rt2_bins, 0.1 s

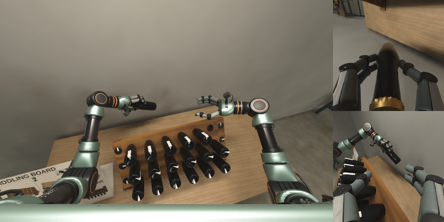R 523 -162 394, 24 93 -27, 96 -27 -6, 73, tips 0 -46 145, 12 45 147, -12 44 147. L 611 155 311, 44 -63 -64, -18 64 -75, 44, tips 0 30 145, 12 -31 146, -12 -30 146. Base. Head 0 52. Camera 130 0 862, 62 0 -78, 0 -100 0

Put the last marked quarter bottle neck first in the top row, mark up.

0 132 136 132 139 149 119 105 128 128 128 128 128 128 128 128 128 126 118 139 108 132 136 197 128 128 128 128 128 128 128 128 128 128 128 128 128 128
